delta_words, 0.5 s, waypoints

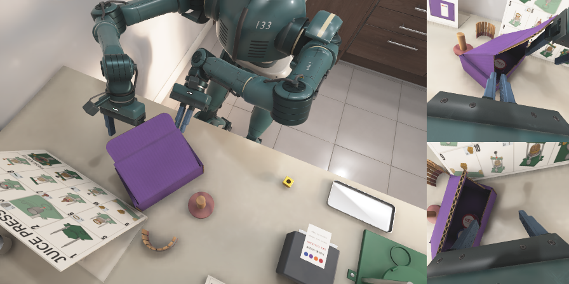R -240 630 320, -12 91 -41, -91 6 40, 88. L -89 644 359, -35 49 -79, -91 0 41, 9. Base. Camera 1604, 2 90 44, 100 -2 0

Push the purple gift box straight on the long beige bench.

R right 6 down 23 near 11 tipaway 1 tipleft 3 L left 2 away 1 cw 2 tipright 1 close 9 B500500500
